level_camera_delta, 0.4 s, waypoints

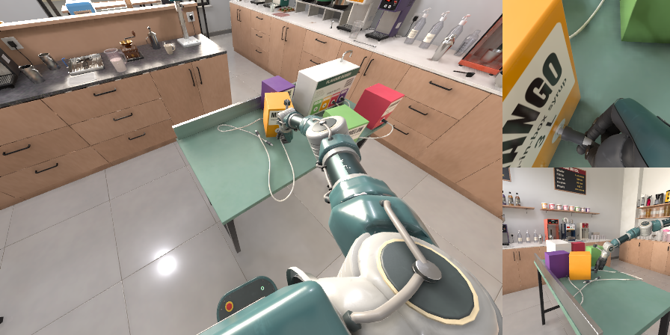R 145 646 705, -51 78 37, 85 50 13, 0, tips 9 53 118, 18 48 122, 6 45 63, -10 43 56, -22 42 51. Base. Camera 685, 0 80 60, 100 0 0

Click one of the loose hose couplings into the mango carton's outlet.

R499499493500500500513t506471506i497521504m500499508r500498508l501498507 B500500499
